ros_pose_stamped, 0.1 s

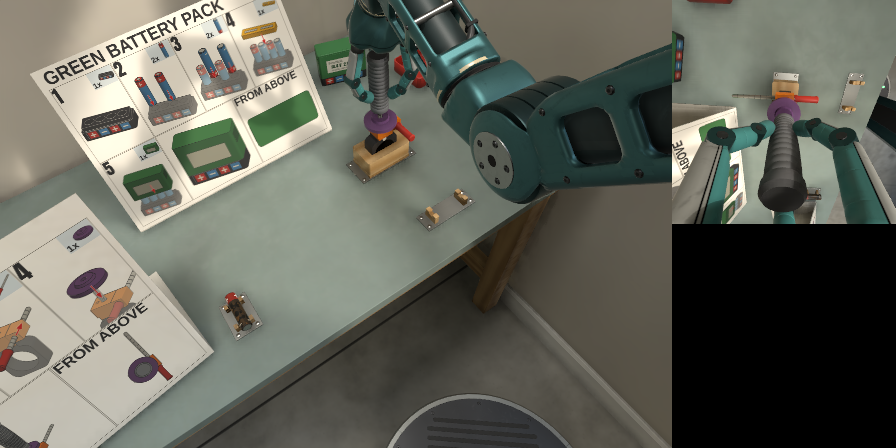R 550 253 172, 0 1 -100, -98 -20 0, 27, tips 0 -21 152, 18 10 152, -20 12 152. Base. Camera -26 223 650, 54 13 -83, 9 -99 -10
pose: {position: {x: 0.5500, y: 0.2531, z: 0.1724}, orientation: {x: -0.776, y: 0.631, z: 0.003, w: 0.004}}
gripper: {position: 0.0265}
thumb: {thumb_x: 0.0000, thumb_y: -0.0211, thumb_z: 0.1518}
index: {index_x: 0.0177, index_y: 0.0102, index_z: 0.1522}
middle: {middle_x: -0.0200, middle_y: 0.0116, middle_z: 0.1523}
base: {forward: 0.0000, left: 0.0000, turn_left: 0.000}

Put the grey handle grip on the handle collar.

pose: {position: {x: 0.5498, y: 0.2527, z: 0.1637}, orientation: {x: -0.776, y: 0.631, z: 0.003, w: 0.004}}
gripper: {position: 0.0119}
thumb: {thumb_x: 0.0000, thumb_y: -0.0115, thumb_z: 0.1480}
index: {index_x: 0.0046, index_y: 0.0032, index_z: 0.1461}
middle: {middle_x: -0.0063, middle_y: 0.0043, middle_z: 0.1461}
